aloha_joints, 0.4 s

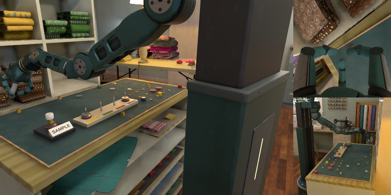R joints -17 53 46 32 -34 147, 757 265 873, 41 29 -87, -71 -50 -50, 27, tips 0 -22 136, 19 11 136, -19 11 137. Torso joints 576. Base. Camera -282 418 1145, 69 -65 -32, -68 -73 -1
[-0.298, 0.921, 0.805, 0.552, -0.592, 2.560, 0.18, 0.000, -0.022, 0.136, 0.019, 0.011, 0.136, -0.019, 0.011, 0.137, 0.576, 0.000, 0.000, 0.000]

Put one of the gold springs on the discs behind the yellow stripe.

[-0.297, 0.920, 0.818, 0.543, -0.602, 2.570, 0.18, 0.000, -0.022, 0.136, 0.019, 0.011, 0.137, -0.019, 0.011, 0.137, 0.563, 0.000, 0.000, 0.000]
